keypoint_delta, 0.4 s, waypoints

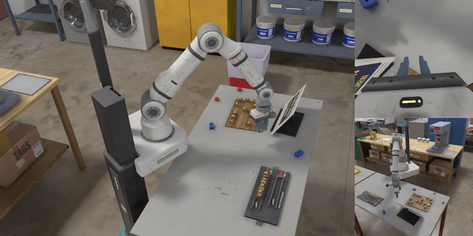R 313 1148 1352, 0 100 -1, -93 0 -37, 27. Base. Camera 1244, -5 61 79, 100 9 0

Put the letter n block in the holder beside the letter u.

R531500651492500515509500488 B500500500
